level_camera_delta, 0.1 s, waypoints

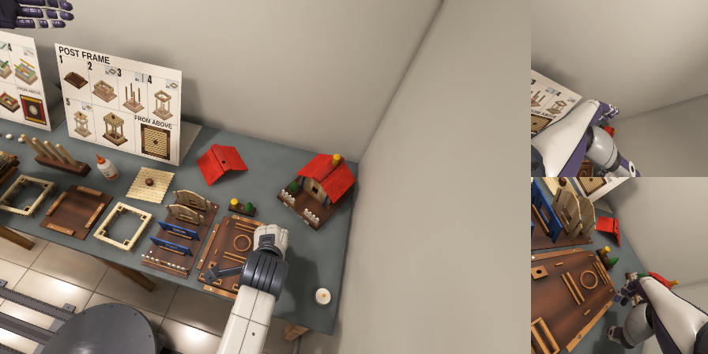R 31 683 228, 22 98 1, -6 1 100, 44, tips 15 17 125, 24 75 126, 6 76 125, -10 40 66, -21 39 60. L -365 224 475, 94 -1 -35, -33 -33 -88, 96, tips 15 12 123, 21 -106 124, 4 -106 125, -13 -107 122, -28 -104 102. Base. Camera 766, 2 83 55, 100 -3 0

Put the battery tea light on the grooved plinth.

R548501468500501499506t500498500i500504500m500503499r500500499l500500499 L500500500 B500500500
